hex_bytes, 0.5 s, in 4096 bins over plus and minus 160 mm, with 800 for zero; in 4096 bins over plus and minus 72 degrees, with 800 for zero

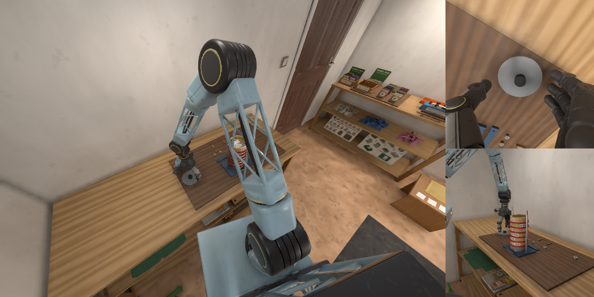R -212 813 517, 0 100 0, -87 0 49, 114, tips 0 -70 176, 30 67 178, 0 67 178, -30 67 178. Head -17 48. Camera 884, 0 74 67, 100 0 0

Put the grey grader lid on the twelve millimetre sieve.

7FA8098C480080080076C80086980080071D7FF8007247FF8007247FF800800
